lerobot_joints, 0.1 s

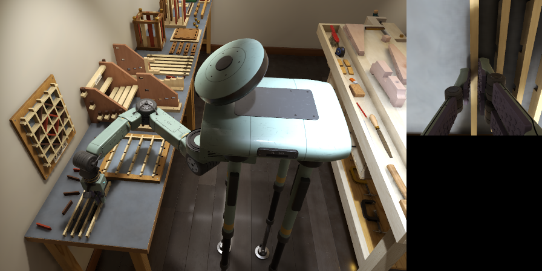R joints 44 97 -87 113 -82 90 -20, 666 105 39, 0 0 -100, 100 0 0, 9. Torso joints 616. Base. Camera 128 834 1133, 8 -73 -68, -99 -11 -1
{"j1.pos": 43.6, "j2.pos": 97.2, "j3.pos": -87.1, "j4.pos": 113.2, "j5.pos": -82.2, "j6.pos": 89.8, "j7.pos": -19.9, "grip.pos": 7, "t1.pos": 616.1, "forward.pos": 0.0, "left.pos": 0.0, "turn_left.pos": 0.0}

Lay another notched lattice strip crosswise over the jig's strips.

{"j1.pos": 47.7, "j2.pos": 99.6, "j3.pos": -83.6, "j4.pos": 114.6, "j5.pos": -78.6, "j6.pos": 91.6, "j7.pos": -16.2, "grip.pos": 0, "t1.pos": 616.1, "forward.pos": 0.1, "left.pos": -0.1, "turn_left.pos": 0.0}
